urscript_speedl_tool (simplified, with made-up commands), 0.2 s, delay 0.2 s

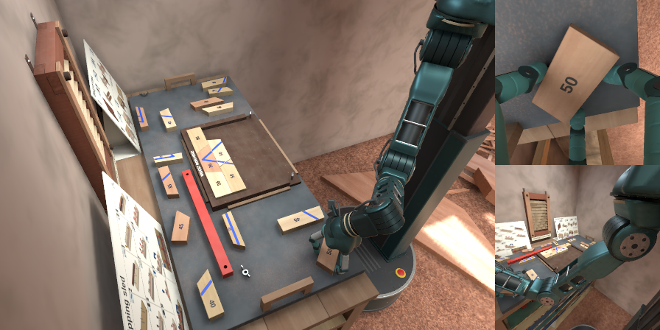R 245 827 444, 0 100 0, 92 0 -40, 61, tips 0 -43 153, 32 18 152, -32 18 152. Base. Camera 872, 0 72 69, 100 -1 0

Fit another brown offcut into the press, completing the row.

speedl(in_tool([-0.002, -0.004, -0.116, 0.00, 0.00, 0.00]), a=5)
rq_move(175)
set_thumb([0.000, 0.000, 0.000])
set_index([0.000, -0.005, 0.001])
set_middle([-0.004, -0.005, -0.002])
set_base([0.000, 0.000, 0.00])
